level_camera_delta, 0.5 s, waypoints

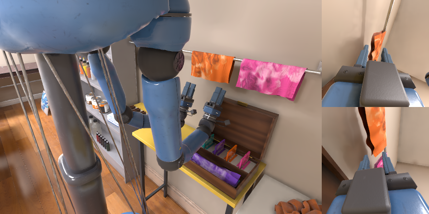R 294 327 847, 35 -87 34, -64 -49 -59, 40. L 169 344 981, 30 -91 28, -67 -41 -62, 40. Base. Camera 693, 0 44 90, 100 -1 0

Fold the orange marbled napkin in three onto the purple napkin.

R486473528509500492500 L507464511514500486500 B500500500
